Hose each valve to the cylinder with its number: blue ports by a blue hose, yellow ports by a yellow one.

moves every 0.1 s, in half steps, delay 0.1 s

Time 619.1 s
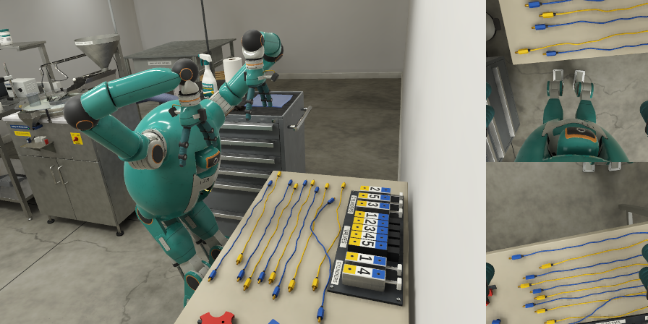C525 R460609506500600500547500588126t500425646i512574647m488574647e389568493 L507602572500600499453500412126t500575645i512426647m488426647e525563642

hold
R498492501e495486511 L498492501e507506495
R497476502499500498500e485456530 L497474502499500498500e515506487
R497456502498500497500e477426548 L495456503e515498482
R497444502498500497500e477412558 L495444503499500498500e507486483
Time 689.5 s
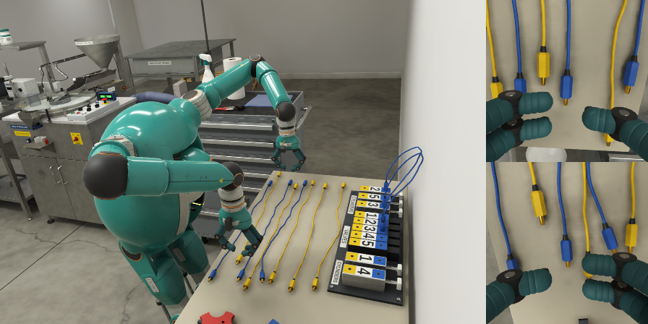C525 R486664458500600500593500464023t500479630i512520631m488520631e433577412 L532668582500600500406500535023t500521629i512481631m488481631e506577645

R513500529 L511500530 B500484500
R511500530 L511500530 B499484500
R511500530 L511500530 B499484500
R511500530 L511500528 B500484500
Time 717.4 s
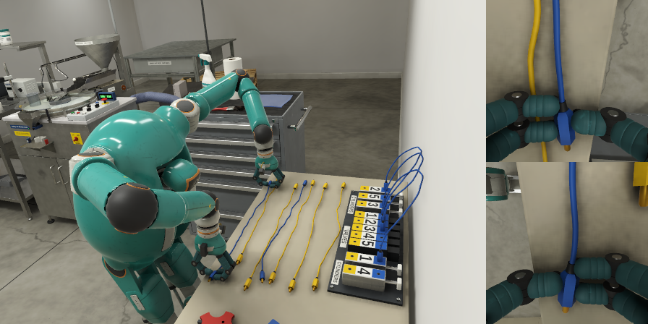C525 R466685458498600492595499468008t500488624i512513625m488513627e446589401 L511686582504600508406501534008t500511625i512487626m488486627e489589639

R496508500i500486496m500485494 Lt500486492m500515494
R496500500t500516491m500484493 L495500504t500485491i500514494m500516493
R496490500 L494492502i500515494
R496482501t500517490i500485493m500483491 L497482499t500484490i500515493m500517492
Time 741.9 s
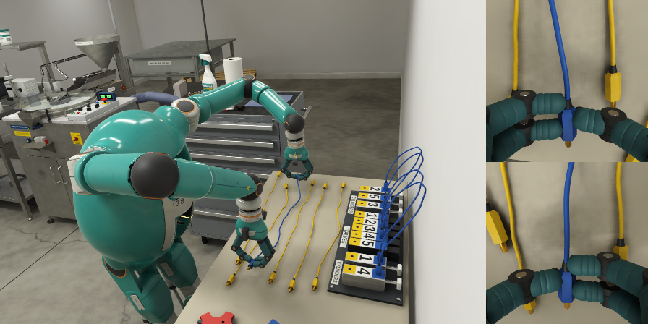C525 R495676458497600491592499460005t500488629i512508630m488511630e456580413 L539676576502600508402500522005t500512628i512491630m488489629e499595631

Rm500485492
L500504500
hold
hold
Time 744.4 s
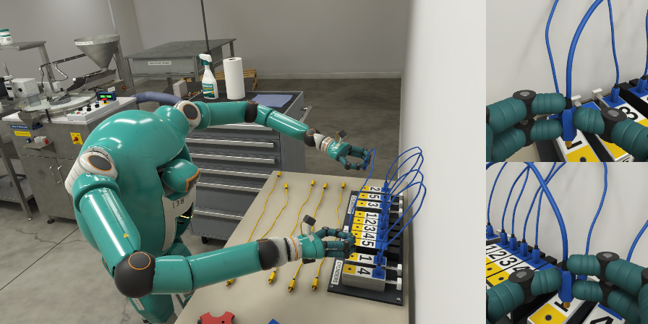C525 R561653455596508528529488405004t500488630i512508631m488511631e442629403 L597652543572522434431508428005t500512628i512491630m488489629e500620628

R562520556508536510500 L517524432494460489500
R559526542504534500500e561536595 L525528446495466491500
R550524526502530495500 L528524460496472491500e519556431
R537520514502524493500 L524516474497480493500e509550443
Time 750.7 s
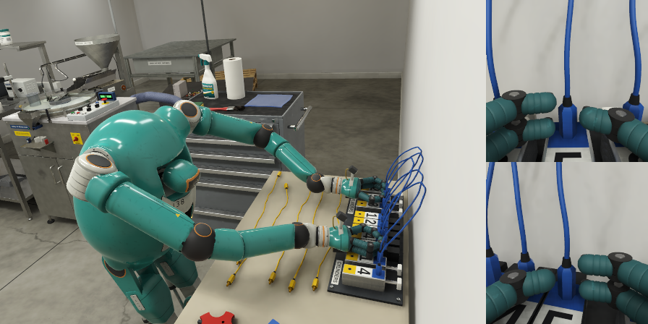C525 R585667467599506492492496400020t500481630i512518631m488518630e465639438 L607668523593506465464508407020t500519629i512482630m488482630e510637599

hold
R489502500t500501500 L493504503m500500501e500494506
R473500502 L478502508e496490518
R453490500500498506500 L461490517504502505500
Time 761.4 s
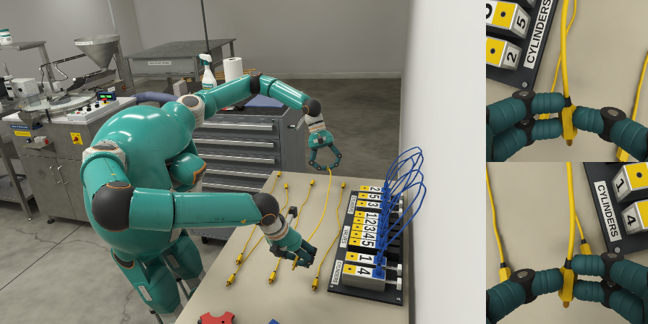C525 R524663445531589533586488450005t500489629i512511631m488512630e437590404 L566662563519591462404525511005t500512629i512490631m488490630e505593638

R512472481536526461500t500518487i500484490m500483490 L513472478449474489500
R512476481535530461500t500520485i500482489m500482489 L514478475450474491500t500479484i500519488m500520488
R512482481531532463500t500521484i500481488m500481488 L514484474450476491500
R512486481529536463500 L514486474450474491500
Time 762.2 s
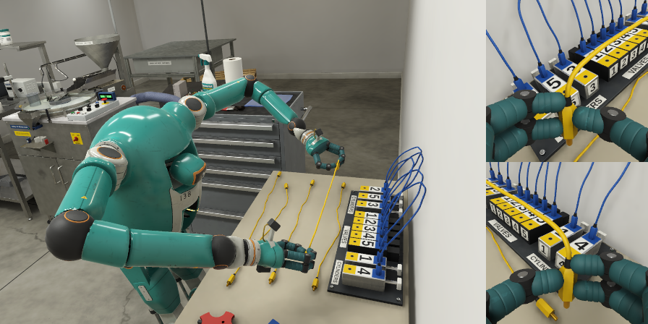C525 R532652437589533531538485408005t500489629i512511631m488512630e416599396 L572653549554536424416521450005t500512629i512491631m488490631e499598646

R539502519508538482500t500517488i500485490m500484491 L506506431468474495500
R550516543505526490500i500485491m500485492 L501514412479482495500
R559518561501514491500t500516489i500486491 L499518402490488495500
R561518567499508492500e585536539 L498516398493492494500
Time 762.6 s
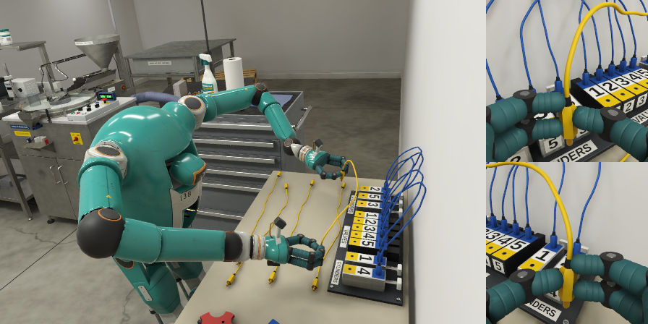C525 R541653443597521511514489402005t500489629i512511631m488512630e429602399 L573654532566519427425511435005t500512629i512491631m488490631e507605637

R558518564501506491500e580538543 L497518401493492494500
R557520549500506489500e565542542 L506522412493492494500
R554522535500504489500e552546540 L515524426493494492500
R545518524500504489500e539540535 L519520444493496492500
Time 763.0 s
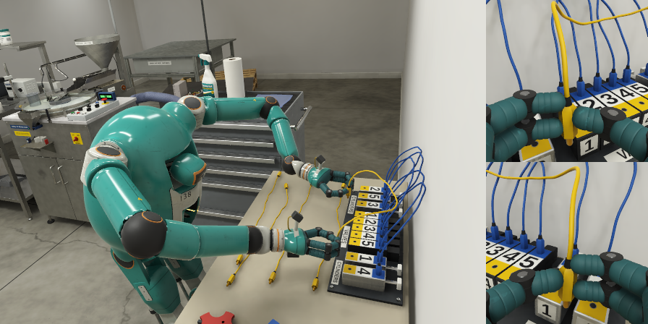C525 R552657454599515507509488401005t500489629i512511631m488512630e445610408 L574657514571513430429511430005t500512629i512491631m488490631e517615619

R533520513501502491500 L518520463493496494500
R519508506 L512510481
R505502502
hold
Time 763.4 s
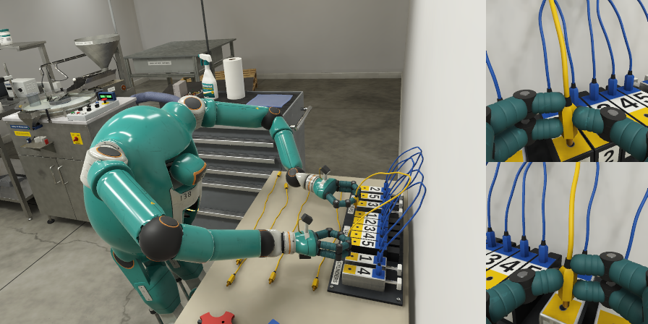C525 R560660458600508505506488401005t500489629i512511631m488512630e451617413 L577661505573506432432511428005t500512629i512491631m488490631e519623609

hold
hold
hold
R504510499501500497500 L503506497499500498500
R506520500504500494500 L506512493
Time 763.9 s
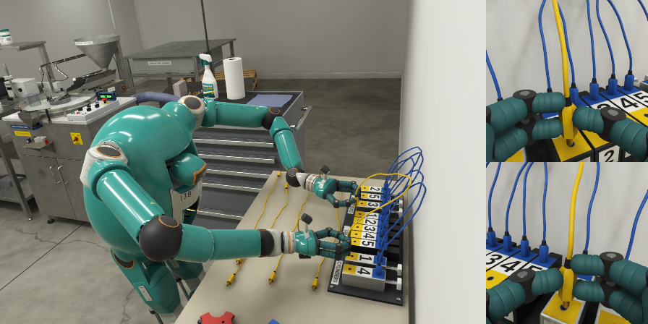C525 R560660458600508505506488401005t500489629i512511631m488512630e451617413 L577661505573506432432511428005t500512629i512491631m488490631e519623609

R509522501 L507516491
R511514500 L508512493
R511508500 L506510493
R509508501 L507508495
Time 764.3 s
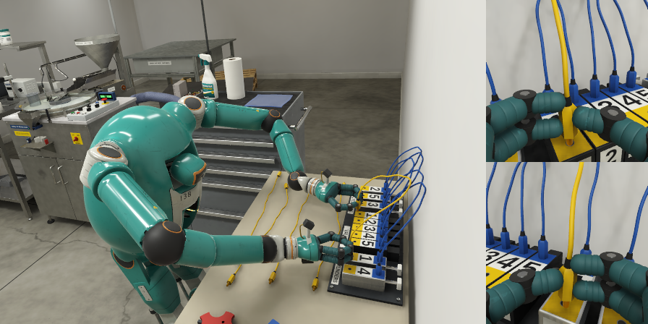C525 R562664458600506505506490401005t500489629i512511631m488512630e452622415 L579663503573505432432512428005t500512629i512491631m488490631e519626607

R506506500 L504508494
R504506500 L503508497
R503508501 L504508499
R502510499t500518487i500485490m500484491 L502506499
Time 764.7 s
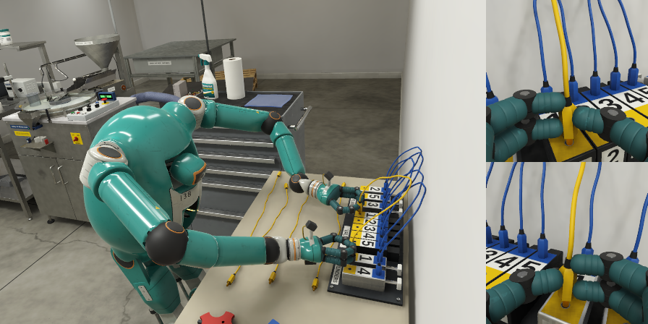C525 R564665458600506506506490401005t500489629i512511631m488511630e453623416 L580665502573505432432512428005t500512629i512491631m488490631e519627606

R502514499t500520486i500483489m500482490 L500510500t500480486i500517489m500518489
R502516499t500521483i500481487m500481488 L502512499t500480485i500518488m500519488
Lt500478483i500519486m500520487
hold
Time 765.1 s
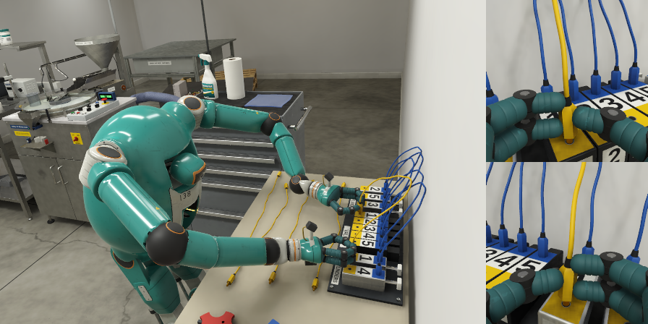C525 R564665458600505505506490401005t500489629i512511631m488512630e453624417 L580666502573505432432512428005t500512630i512491632m488490631e518628605

hold
R499518498 L500514500
R497522499 L500520500
R499522498 L500524500
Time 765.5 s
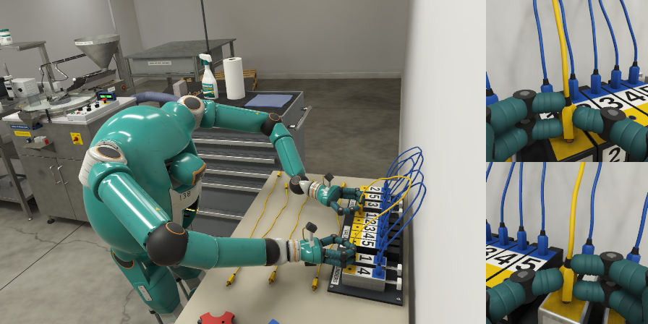C525 R564666458600505505506490401005t500489629i512511631m488512630e453624417 L580666502573505432432512428005t500512630i512491632m488490631e518628605

R499526498 L500524500
R499530498 L500528500501500502500e500508494
R499536498 L500532500
R499538498 L500536500
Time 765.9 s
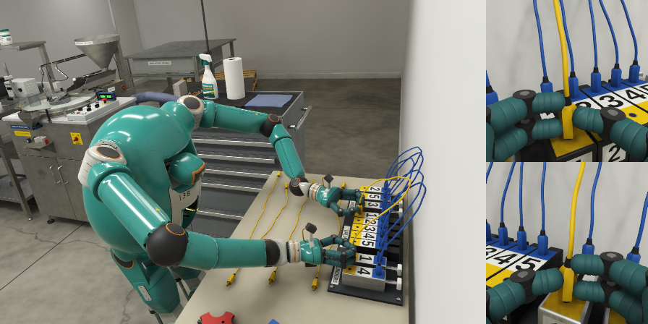C525 R564666458600504505506489401005t500489629i512511632m488512630e453625418 L580667502574503432432512427005t500512629i512490632m488490631e518629604

R499542498 L500540500
hold
R499532498500500504500 L502530499
R499528498 L500524500
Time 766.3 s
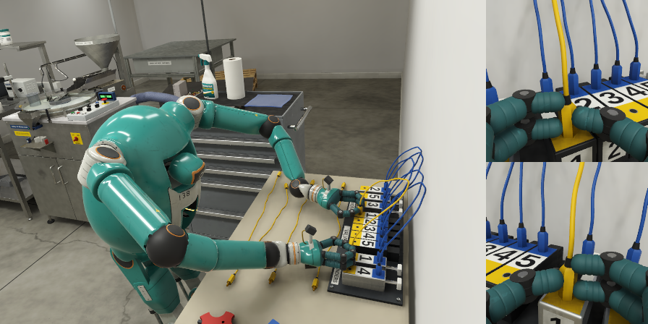C525 R563668458600503505505489401005t500489629i512511632m488512630e453627418 L580668502574503432433512427005t500512629i512490632m488490631e518630603

R499520498e502496499 L500518500
R499514498 L500512500
R501508497 L500506500
hold
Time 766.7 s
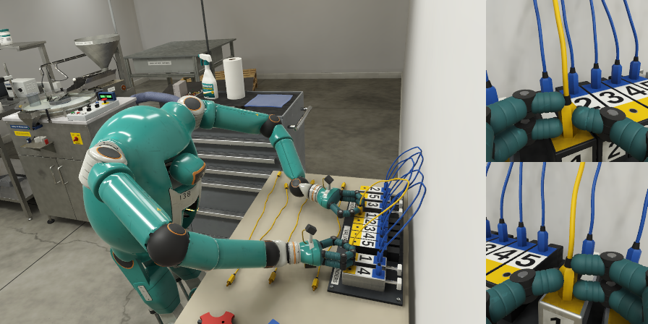C525 R563668458600505505505489401005t500489629i512511631m488512631e454625418 L580668502573505432432511427005t500512630i512490632m488490631e518630604

L500504500
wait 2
Rt500519485i500483488m500483489 L500506500t500480485i500518487m500518488
Rt500509493i500493494m500492495 Lt500490493i500507493m500508494
Rt500496500i500504498m500503499 Lt500503499i500495497m500495498
Rt500491501i500508499m500508500 Lt500508502i500490499m500491500
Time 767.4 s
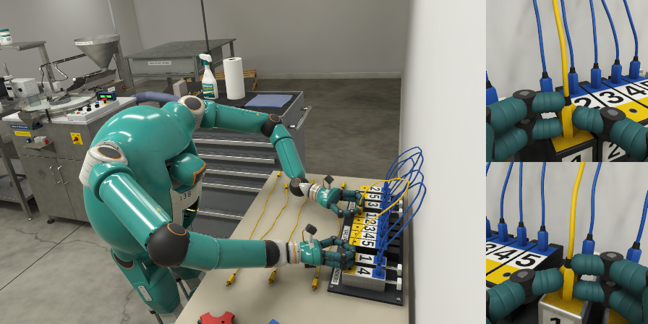C525 R563667458600505505506489401005t500489629i512511631m488512631e453625417 L580668502573505432432511428005t500512630i512490632m488490631e518629604

R500508500t500490502i500509500m500509501 Lt500510502i500490500m500490500
Rt500491501m500507501 Lt500508501
Rt500497500i500503501m500503501 Lt500503499i500497500m500497500
Rt500500499 Lt500500499
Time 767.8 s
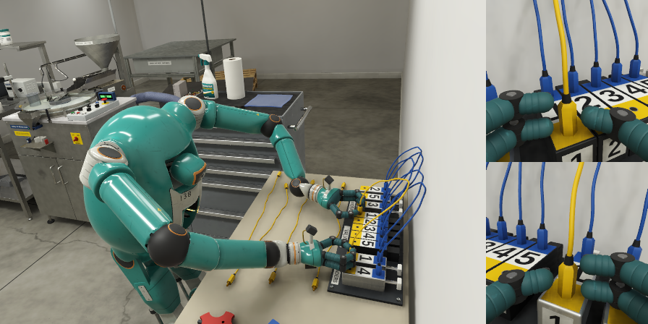C525 R564668458600505505506489401022t500479630i512519630m488519631e453625417 L580669502573505432432511428023t500521631i512481631m488481631e518629604

R491504499m500499500 L493502505t500499499i500501500m500501500
R476502498i500499500 L482500515t500499500
R454490496500498506500 L470490533506500504500
R436474494499496515500 L457476546512502510500
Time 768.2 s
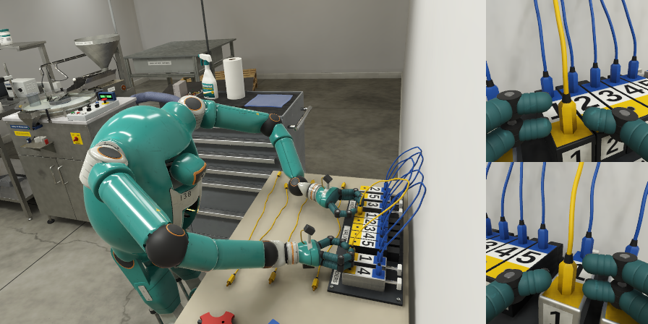C525 R562668458600505505506489401023t500479629i512520631m488520631e452624416 L579668503573505432432511428024t500521629i512480630m488480631e518629606

R439464485492484518500 L467468566522508507500e494424570
R455470476481464518500 L494474588530518495500e482416582
R469478469473454519500 L517480601539526490500
R476482471469452520500 L524480604545530489500
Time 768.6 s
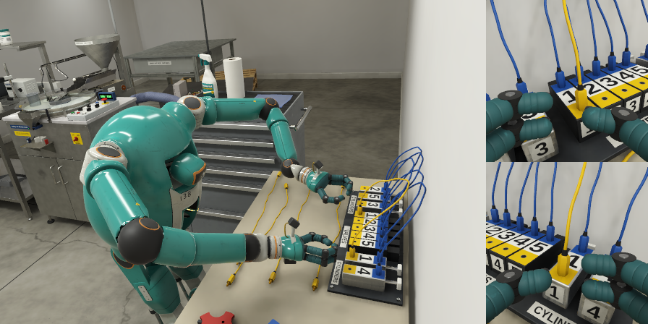C525 R550662456598515513516486402023t500479629i512519631m488519631e442611406 L572663515570515430429518432023t500521630i512481631m488481630e516614621

R478490474466456523500 L523486600549530494500
R480490475463460527500 L521486595551530498500
R483494478463464531500 L518488587552530502500
R485498482461466534500 L518496581554528507500
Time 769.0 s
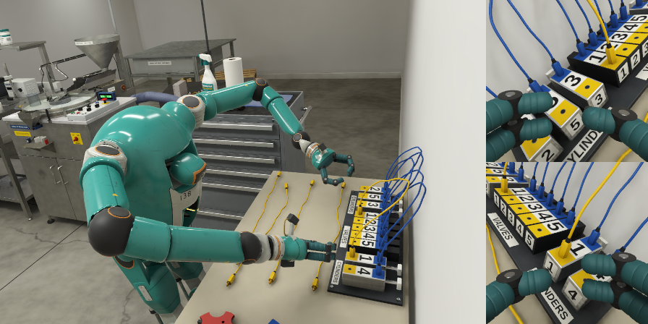C525 R543658450583540540554467422023t500479629i512519631m488519631e433602401 L577658540554539425418544464023t500521630i512481631m488481631e508598636

R485502489462468536500 L513502570552526513500
R488506490463470537500 L512508562551524517500
R489512493464472541500 L510514556553522523500
R489516498465476543500 L507518547554520525500
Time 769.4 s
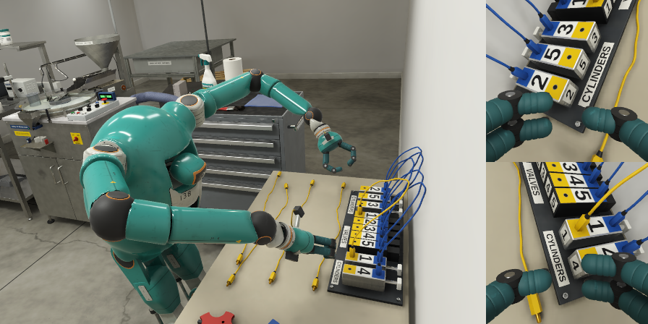C525 R540659446558570541578465449023t500479629i512519631m488519631e437594403 L580659556536570438411545499023t500521630i512481631m488481631e506590637

R489520500464482546500 L503522537552516525500
R491522499462488546500 L502526527552514525500
R492524501461496545500 L501526519552512525500e544490417
R494526502464502541500 L500526511551512521500
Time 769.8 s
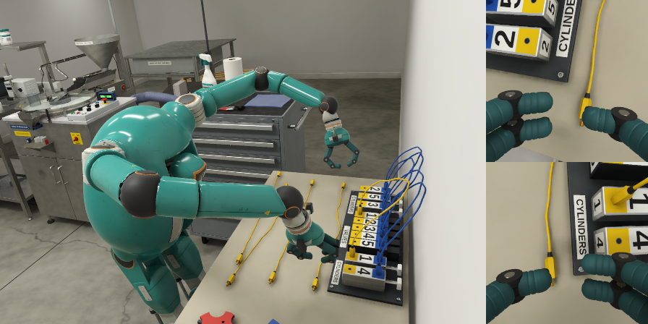C525 R537663444526593525593482469023t500479629i512519631m488519631e451588413 L581663566515593467406524525023t500521630i512481631m488481631e513587625

R497522503470506533500 L498520505542510516500
R498516505479508523500 L497516503530506512500
R497510503486506514500e528498534 L498510501517502506500
R498506501e513496517
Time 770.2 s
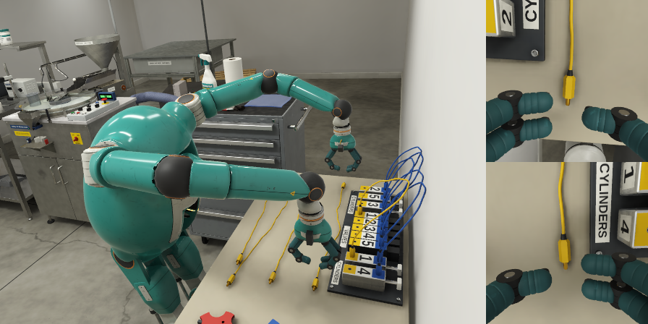C525 R535667444503600503595498468023t500479629i512519631m488519631e464587426 L581667569501600497406502535023t500521630i512481631m488481631e520587610

L500502500503500501500
hold
L499502498
R499512503 L499504498
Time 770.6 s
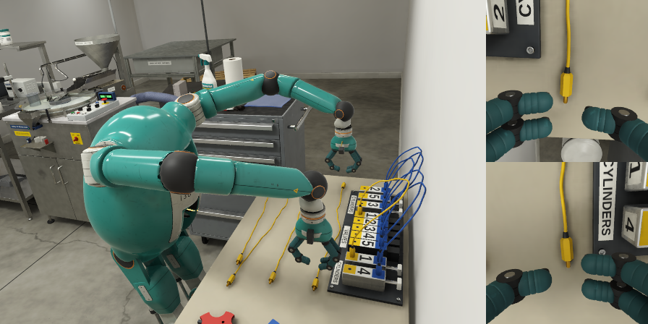C525 R535668444500600500594500467023t500479629i512519631m488519631e465586428 L581668569500600500407500536023t500521630i512481631m488481631e521587608

R499532503501498502500 L499510498502500499500
R498546505 L499518498504500499500
R500550504500498500500 L499524496504502499500
R499544503 L499528496506502498500
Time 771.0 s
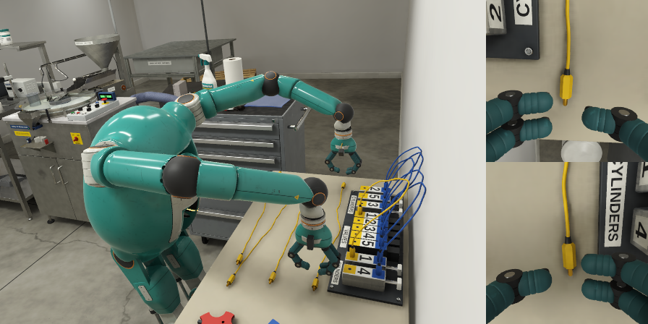C525 R535674445499600500595501468023t500479629i512519631m488519631e466590428 L581670569500600502407500535023t500521630i512481631m488481631e521588607

R498536501500498500500 L497534497506500498500
R500526500 L497536497506500498500
R500516500 L499534496506500498500
R494508502500504500500 L500530496506500498500
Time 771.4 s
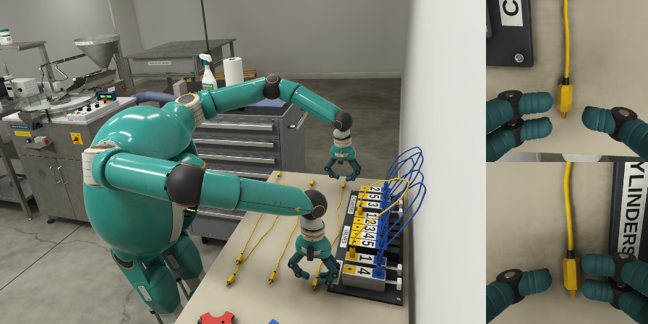C525 R535681445499600500595501469023t500479629i512519631m488519631e467595428 L580676568502600505407500536023t500521630i512481631m488481631e522591605

R488504507500510500500 L499524498
R482500509500514500500e493482492 L497518499e502502493
R478500508500514500500e490480491 L500514500
R487500505496512501500 L502512499
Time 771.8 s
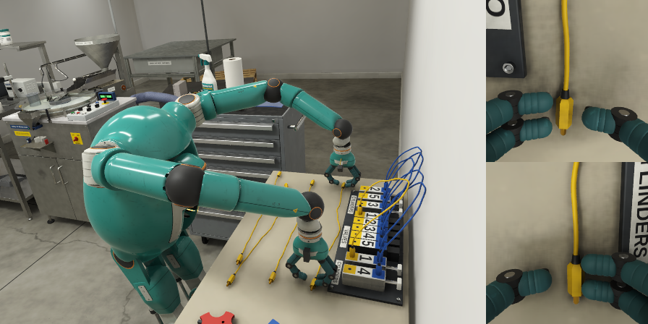C525 R532683446499600500593501463023t500479629i512519631m488519631e467593427 L580682568503600508407500536023t500521630i512481631m488481631e523593603

R506504498487506505500 L500514500
R513510495486502508500 L500516500
R508514499 L501514502
R502516499498500501500 L501512502
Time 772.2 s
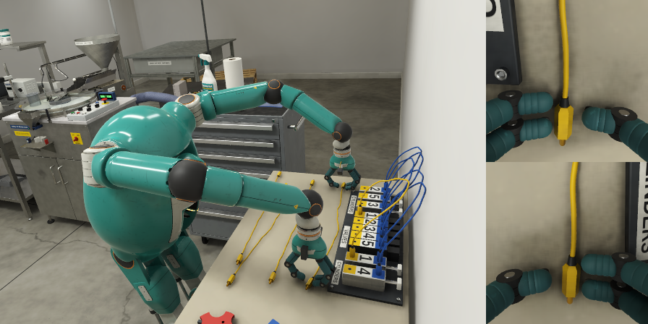C525 R532683446497600494591500458023t500479629i512519631m488519631e469593431 L580685568503600508407500536022t500521630i512481631m488481631e523595602

R500518500 L498516501i500499501
R500518500 L498518501
Li500498502
Ri500501502 L500516500
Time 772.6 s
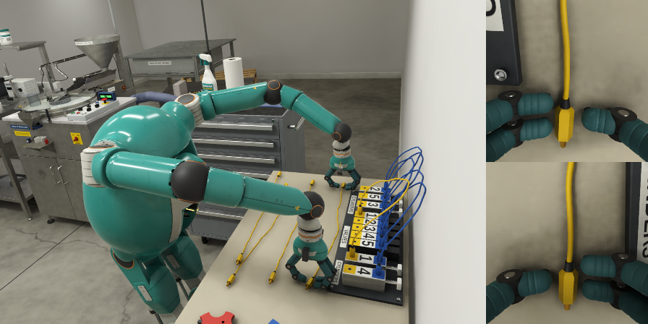C525 R532685446497600492591500458022t500480629i512518629m488519631e469594432 L580685568503600508407500536022t500520628i512481629m488481630e523595602

Rt500500502i500502503 Lt500501502
L500516500502500499500t500501503i500498503
Rm500501500
Rt500500503m500501501 Li500498504
Rt500504502i500497503m500496501 Lt500497502i500503502m500505500
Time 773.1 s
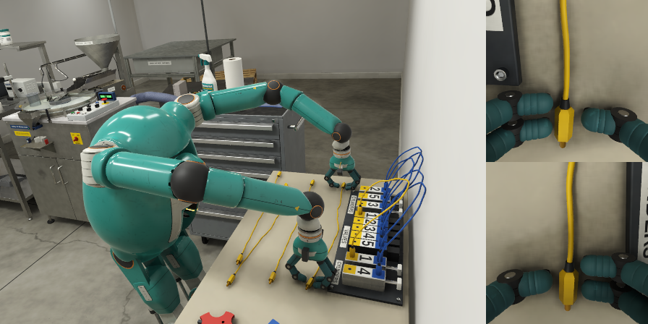C525 R532685446497600493591500458021t500480628i512518629m488519630e469595432 L580685568504600508407501536021t500520628i512481629m488481630e523595602

Ri500497502
Rm500495500 Lt500497501i500504501
Rt500502501i500496501m500495500 Lt500498501i500503501m500505500
Rt500502501m500495500 Lt500498502i500503502
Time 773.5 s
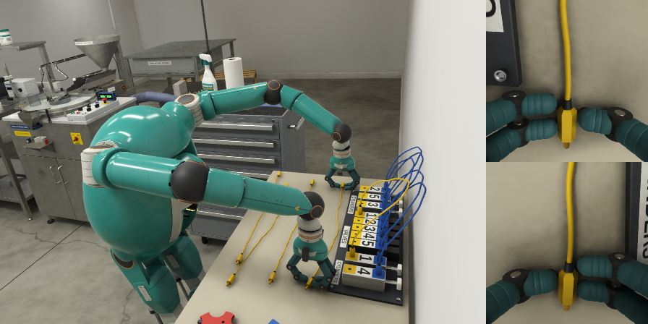C525 R532685446497600493591500458014t500484628i512516629m488515630e469595432 L580685568504600508407501536015t500517628i512484629m488485630e523595602

Lt500503502i500503502m500504501
Rt500497502i500497502m500501501 Li500503502m500499501
Ri500497502 Li500503502
Li500503502
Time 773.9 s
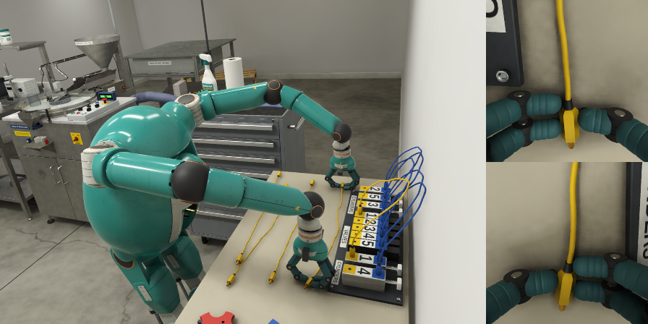C525 R532685446497600493591500458011t500484628i512512629m488512630e469595432 L580685567504600508407501536012t500517628i512488629m488488630e523595602

Ri500497502 Li500503502
Rt500504499i500499500m500497498 Li500503502
Rt500512494i500493497m500490495 Lt500500502i500498502m500500501
Rt500519489i500488493m500484491 Lt500492498i500504499m500507497
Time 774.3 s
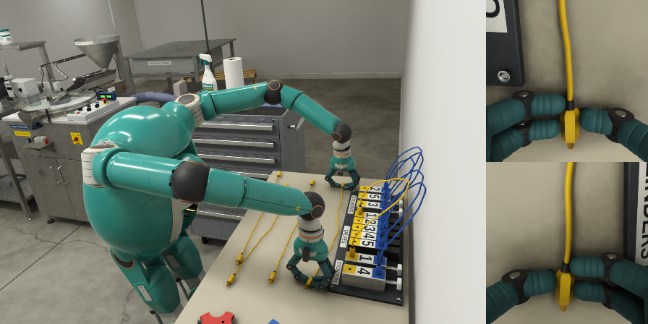C525 R533685446497600493591500458010t500484628i512510628m488512630e469595432 L581685567504600508407501536011t500518628i512491629m488487630e523595602

Rt500520488i500485492m500483490 Lt500484492i500510495m500513493
Lt500479487i500515491m500517489
Li500516492m500517490
hold
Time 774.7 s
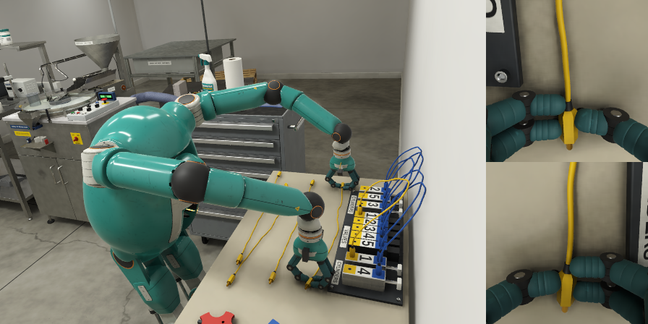C525 R532686446497600492591500458006t500487627i512510627m488511629e469595432 L580686567504600508407501536007t500514627i512491628m488489629e523595602

Rm500482490
R497508499 L499508503t500481488i500516492m500517490
R497498499 L499500503m500518490
R500488500 L499490503
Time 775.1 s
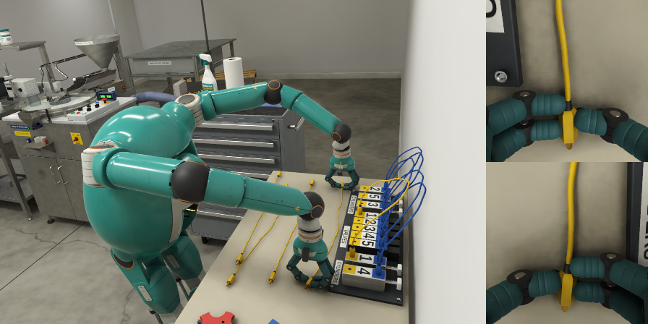C525 R532685446497600492591500458006t500488627i512510628m488511629e469595431 L580685567504600508407501536006t500513627i512491629m488489630e523595602

R501480502t500519488i500484492 L498480501t500480487i500517490m500519489
R502474506 L498474494
R504474509t500519487i500484491m500481489 L495474491
R506478511t500520486i500483490m500480489 L494478489
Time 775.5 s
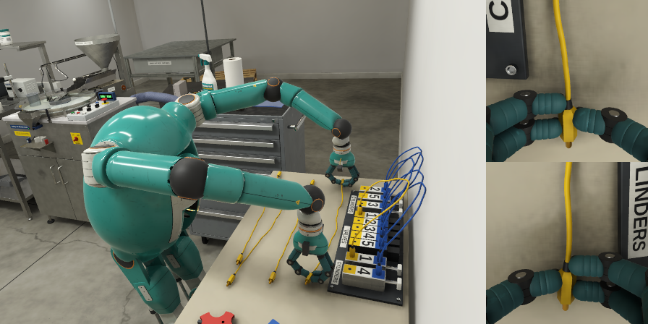C525 R532681446497600492591500458005t500488628i512509629m488511630e469592431 L580681567504600508407501536005t500513628i512491630m488489630e523592603

R506480511 L496480489t500480486i500518489m500520488
R503486507 L497486493
Rt500521484i500482488m500480488 L497496497
R501502502
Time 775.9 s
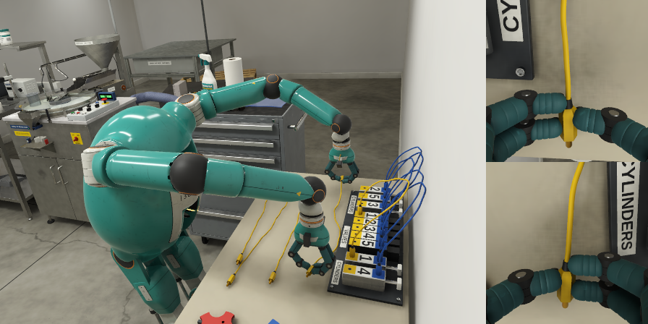C525 R534676448497600492591500458005t500488629i512509630m488510630e469590432 L579676565504600508407501536005t500513628i512492630m488489631e522590603

L500504500
hold
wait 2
R498504501 L500506500
hold
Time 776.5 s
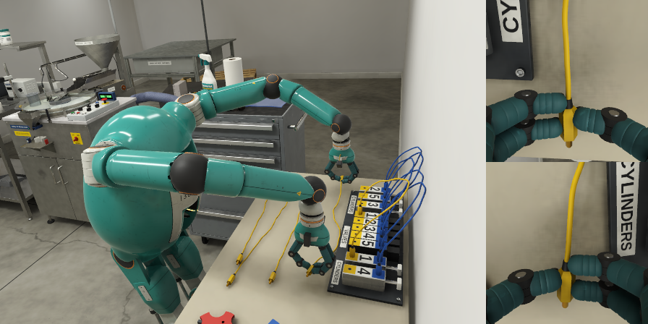C525 R534676448496600492591500458005t500488629i512509630m488510630e469590432 L579676565504600508407501536005t500513628i512492630m488490631e522590603

hold
hold
R499496498507500497500e495492493 L498494501491496499500
R499484498514502492500e483488478 L499482503482490496500
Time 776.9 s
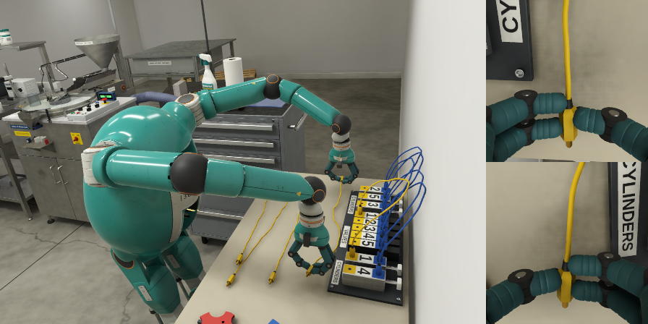C525 R534676449497600493591500458005t500488629i512509630m488510630e469590432 L579676565504600508407501536005t500513628i512492630m488490631e522590603

R501470497523506487500e467488459 L500470504472482493500
R499464498530508482500 L501462504462476491500
R501460497536510478500 L502460506455470489500
R504456500539510473500 L503456507452470486500e458484582
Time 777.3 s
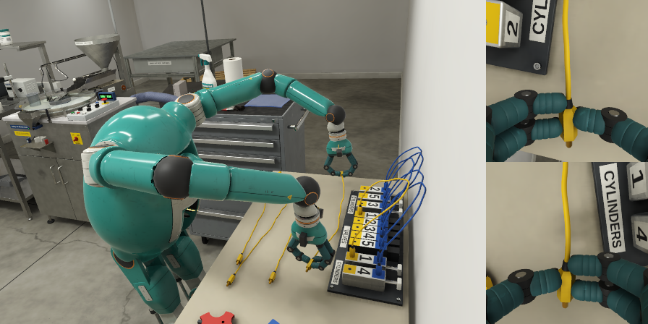C525 R534669449508599511589499454005t500488629i512509630m488510630e463587424 L579670565510598485403513520005t500513628i512492630m488490631e519587614

R503460503538510471500 L501460508452470486500
R504462505537510469500 L502464506452468486500
R505466507537510467500 L502468506452468486500
R505470509534512466500 L502470506453468483500
